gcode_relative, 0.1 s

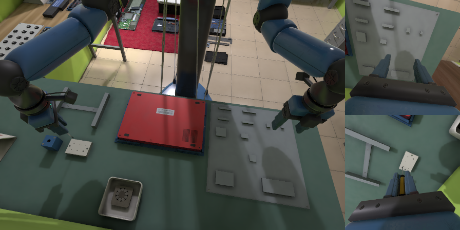R 587 -360 122, 0 0 -100, 84 54 0, 18. L 473 336 136, 0 1 -100, 0 100 1, 63. Base. Camera 789 14 633, -51 -7 -86, -16 99 2

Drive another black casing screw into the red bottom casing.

T1 G91 G1 X-7.7 Y9.9 Z0.5 A-0.1 B0.1 C8.2 S0.5
